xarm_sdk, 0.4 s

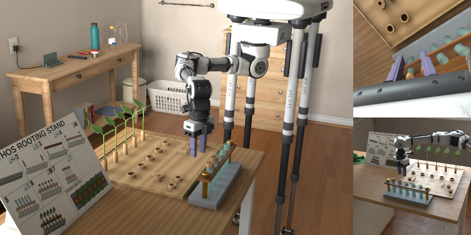R 845 58 150, 0 0 -100, -98 18 0, 37. Base. Camera 2021 689 775, -80 -49 -35, -53 85 2
arm.set_servo_cartesian([845.0, 58.1, 150.0, -179.8, 0.1, -100.3])
arm.set_gripper_position(288)
base.move(0.0, 0.0, 0.0)

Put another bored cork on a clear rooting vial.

arm.set_servo_cartesian([873.8, -41.3, 107.6, -179.9, 0.3, -147.5])
base.move(0.1, 0.1, 0.0)
